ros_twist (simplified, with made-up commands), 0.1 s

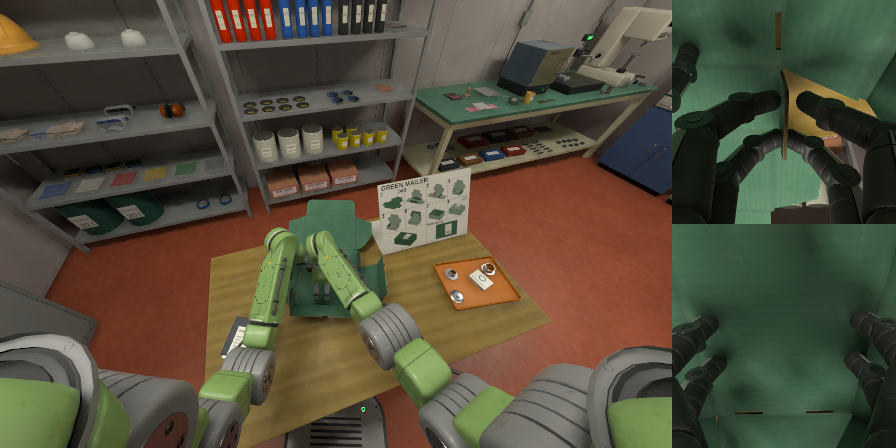R 493 59 17, 0 2 -100, -100 0 0, 100, tips 19 -57 147, 18 59 147, -18 59 147, -18 -58 147. L 574 162 71, 40 0 -92, 1 100 0, 10, tips 18 16 142, 18 -10 143, -18 -6 146, -18 6 146. Base. Camera 106 2 814, 66 1 -75, 2 -100 0

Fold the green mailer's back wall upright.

right_twist: {linear: {x: 0.000, y: 0.000, z: 0.000}, angular: {x: 0.00, y: 0.00, z: 0.00}}
right_gripper: {position: 0.085}
right_thumb: {thumb_x: 0.000, thumb_y: 0.000, thumb_z: 0.000}
right_index: {index_x: 0.000, index_y: 0.000, index_z: 0.000}
right_middle: {middle_x: 0.000, middle_y: 0.000, middle_z: 0.000}
right_ring: {ring_x: 0.000, ring_y: 0.000, ring_z: 0.000}
left_twist: {linear: {x: 0.000, y: 0.000, z: 0.000}, angular: {x: 0.00, y: 0.00, z: 0.00}}
left_gripper: {position: 0.033}
left_thumb: {thumb_x: 0.000, thumb_y: 0.085, thumb_z: 0.030}
left_index: {index_x: 0.000, index_y: -0.071, index_z: 0.025}
left_middle: {middle_x: 0.000, middle_y: 0.000, middle_z: 0.000}
left_ring: {ring_x: 0.000, ring_y: 0.000, ring_z: 0.000}
cmd_vel: {linear: {x: 0.000, y: 0.000}, angular: {z: 0.00}}
